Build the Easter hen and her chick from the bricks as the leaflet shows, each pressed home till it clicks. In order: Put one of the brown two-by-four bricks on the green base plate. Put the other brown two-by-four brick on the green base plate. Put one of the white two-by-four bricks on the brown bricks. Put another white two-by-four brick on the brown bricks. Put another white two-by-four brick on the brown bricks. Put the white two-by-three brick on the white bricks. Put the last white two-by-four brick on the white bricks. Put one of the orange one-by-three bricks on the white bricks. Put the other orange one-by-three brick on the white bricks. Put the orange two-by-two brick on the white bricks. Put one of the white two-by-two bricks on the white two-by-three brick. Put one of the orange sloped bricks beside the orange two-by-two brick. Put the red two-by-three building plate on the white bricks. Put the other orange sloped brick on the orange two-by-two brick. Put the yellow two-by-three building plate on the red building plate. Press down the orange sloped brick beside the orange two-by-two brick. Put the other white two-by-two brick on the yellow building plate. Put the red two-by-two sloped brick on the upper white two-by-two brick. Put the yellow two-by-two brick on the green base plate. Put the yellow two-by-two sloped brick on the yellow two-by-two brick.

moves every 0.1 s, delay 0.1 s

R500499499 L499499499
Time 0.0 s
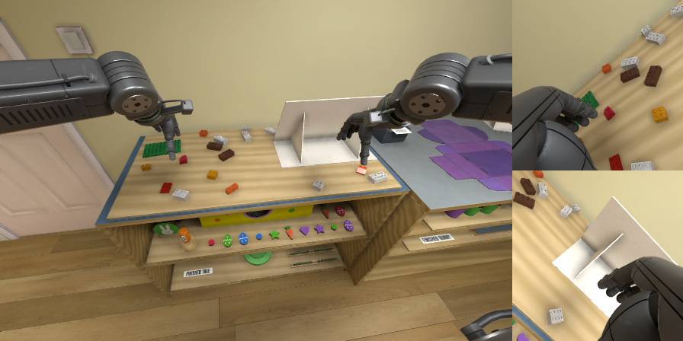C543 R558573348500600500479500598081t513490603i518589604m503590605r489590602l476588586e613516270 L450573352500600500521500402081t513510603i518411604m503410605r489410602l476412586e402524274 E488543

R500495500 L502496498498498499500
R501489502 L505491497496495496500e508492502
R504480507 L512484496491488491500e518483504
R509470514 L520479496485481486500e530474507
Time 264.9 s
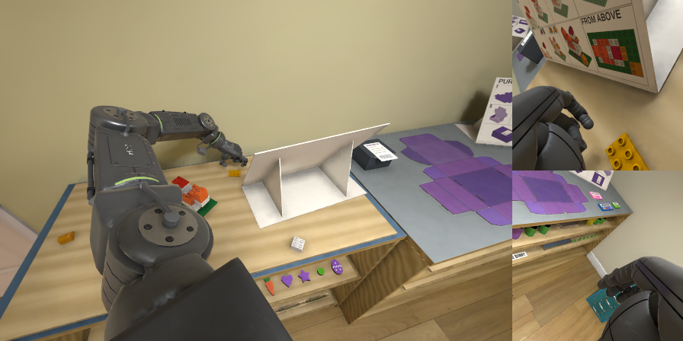C542 R644559224500600500581500558081t513490603i518589604m503590605r489590602l476588586e585514146 L479632400500600507400500502035t513493593i513428594m505463563r491466555l482467550e431556338 E555542

L499523499
L499521499
L499516499
L500512499
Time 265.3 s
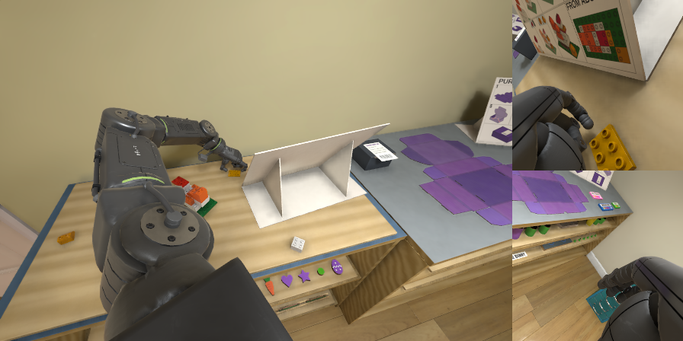C542 R644559224500600500581500558081t513490603i518589604m503590605r489590602l476588586e585514146 L479639400500600507400500502035t513493593i513428594m505463563r491466555l482467550e434559340 E555542

L500507499
Lt501500500
hold
hold
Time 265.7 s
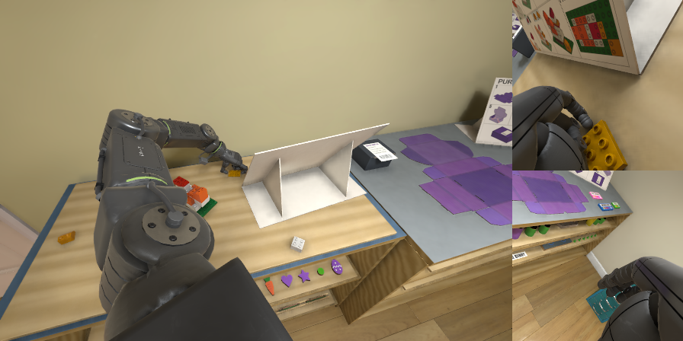C542 R644559224500600500581500558081t513490603i518589604m503590605r489590602l476588586e585514147 L479640400500600507400500502035t512493593i513428593m505463563r491466555l482467550e434559341 E555542

Lt501497498i500503498
Lt501494498i501505499
Li501506499
Li501506500
Lt500497500i500501500
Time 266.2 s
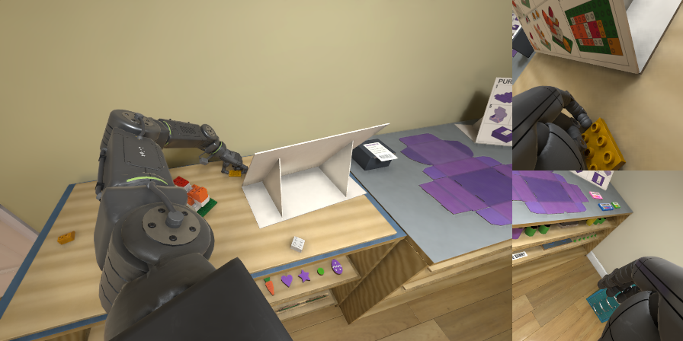C542 R644559224500600500581500558081t513490603i518589604m503590605r489590602l476588586e584514146 L479641400501600507400500502029t513488591i513430591m505463563r491466555l482467550e434559340 E555542

Lt500495499i500506499m500500499l500500499
Lt500490498i501511498m500500497r500500497l500500498
Lt501487497i502515496
L499500499i502514497m500500497l501500498
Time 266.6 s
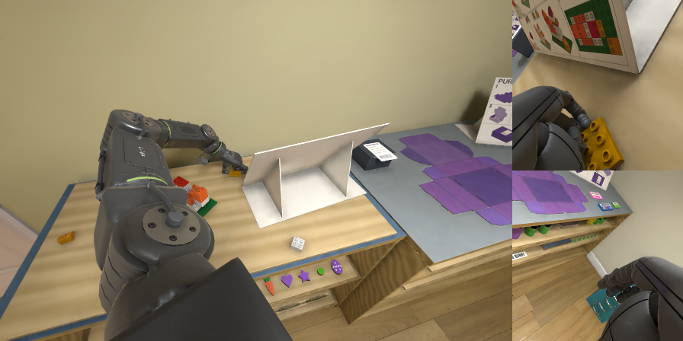C542 R644559224500600500581500558081t513490603i518589604m503590605r489590602l476588586e584514146 L479641400501600507400500502026t513486590i513431591m505463561r491466553l482467549e435559340 E555542

L499497499i502514497m500500497r500500498l501500498
L499493499r500500498
L499489499m500500497r500500498l500500498
L499486499
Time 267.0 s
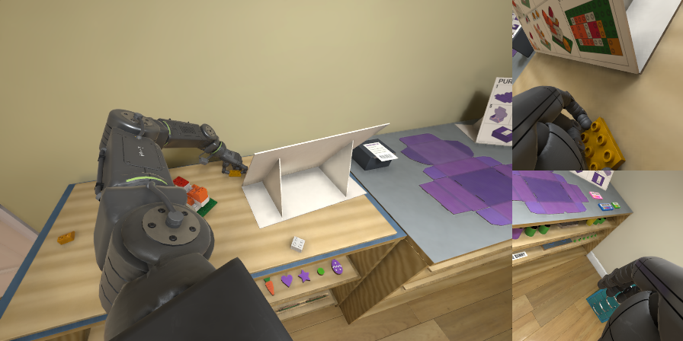C542 R644559224500600500581500558081t513490603i518589604m503590605r489590602l476588586e585514146 L479640400500600507400500502026t514486591i513432591m505463557r492466551l483467546e434559340 E555542

L499482499m500500498r500500498l500500498
L498478497m500500498r500499498
L493470493500503500500
L485462487500506500500
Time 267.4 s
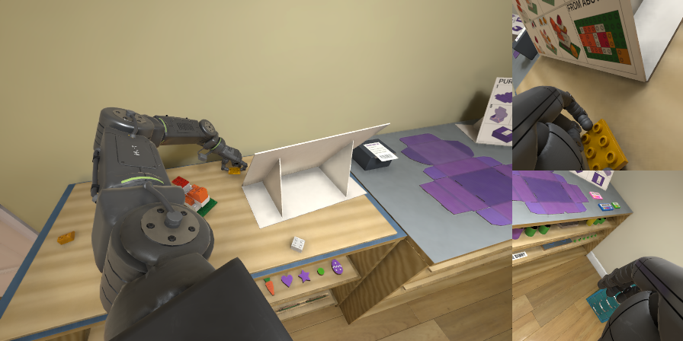C542 R644559224500600500581500558081t513490603i518589604m503590605r489590602l476588586e585514146 L479636399500600507400500502026t514486591i513432591m505463555r492466549l482467544e432557339 E555542

L472457476500511500500m500499498r500499499l500499499
L460456466500516500500
L449460458500520500500
L443466453499523499500
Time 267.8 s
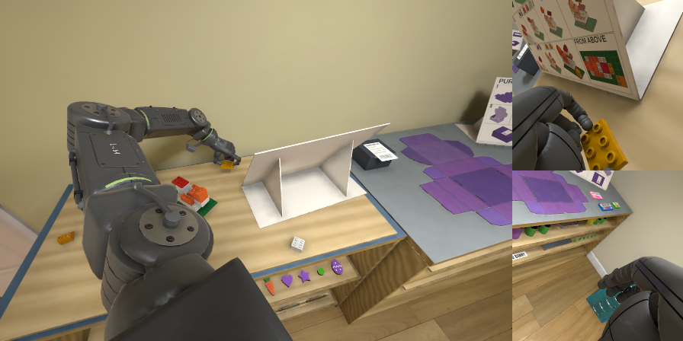C542 R644559224500600500581500558081t513490603i518589604m503590605r489590602l476588586e585514146 L470622392501600508401500514026t514486591i513432591m505462553r492465548l482466543e421549330 E555542

L440473450499525499500
L439480449499525499500
L443487452499523500500
L450495458499520500500
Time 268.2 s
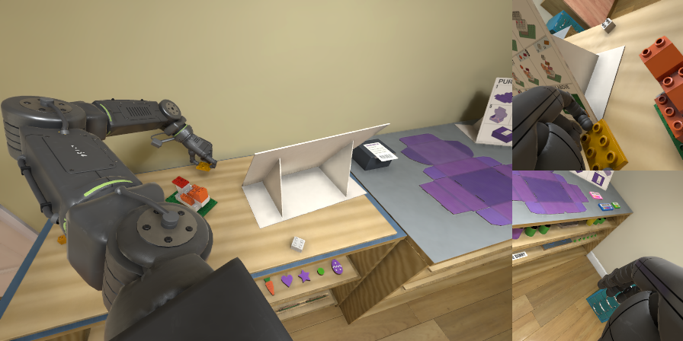C542 R644559224500600500581500558081t513490603i518589604m503590605r489590602l476588586e585514146 L451613377503600508408500539027t514486591i513432591m505462552r492464548l482466543e412543318 E555542

L463502468499515500500
L475507478499511500500
L486507488
L493505494
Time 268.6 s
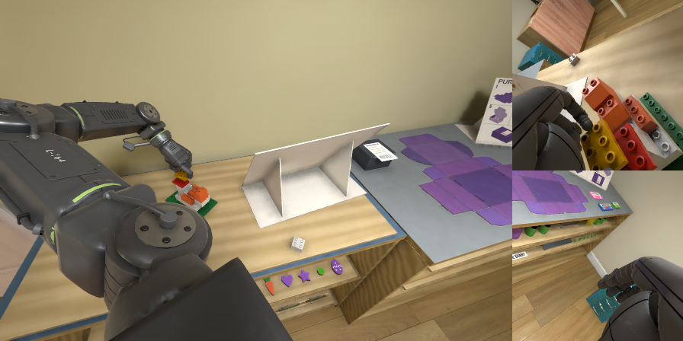C542 R644559224500600500581500558081t513490603i518589604m503590605r489590602l476588586e585514146 L440614368505600507416500554027t514486591i513432591m505462552r492464548l482466543e409542313 E555542

hold
hold
hold
hold
